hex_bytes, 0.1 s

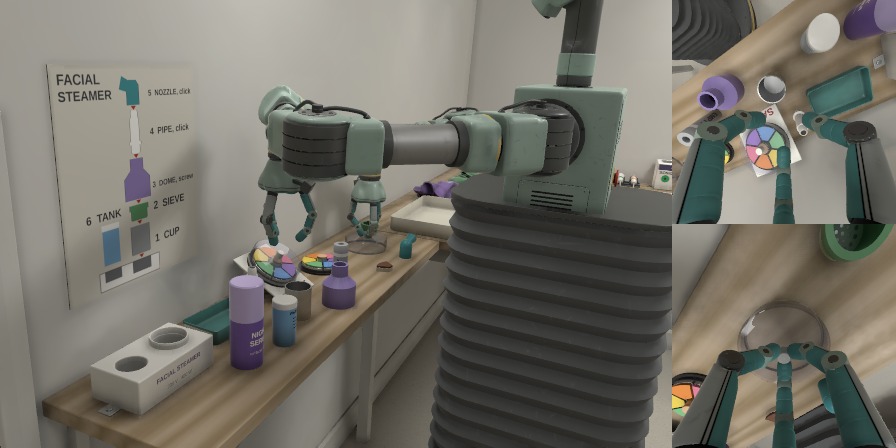R 102 456 1517, 0 100 0, 98 0 -21, 10, tips 0 -13 146, 11 7 146, -11 7 146. L -91 333 1070, 0 100 0, -44 0 -90, 48, tips 0 32 146, 28 -16 146, -27 -16 146. Base. Camera 502, 1 28 96, 100 -4 0

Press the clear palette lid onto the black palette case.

7F87FA7A9800800800FFF800800800800800800800800800800800800800800800A9A800800800800800800800800800800800800
